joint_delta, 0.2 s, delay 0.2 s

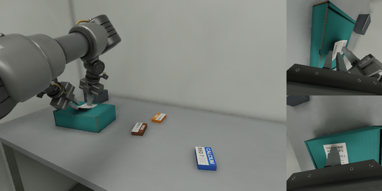R joints 103 11 -119 64 -49 25 -18, 688 -89 95, 15 32 -94, -13 -93 -34, 0. L joints 103 -10 -109 92 -72 -33 94, 596 -72 114, 70 -9 -70, 70 -10 71, 13. Torso joints 636. Base. Camera -131 -576 403, 93 23 -29, 23 -97 -4

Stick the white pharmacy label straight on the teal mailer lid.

R507501503506496502503500 L572486453623493525646500 B500500500
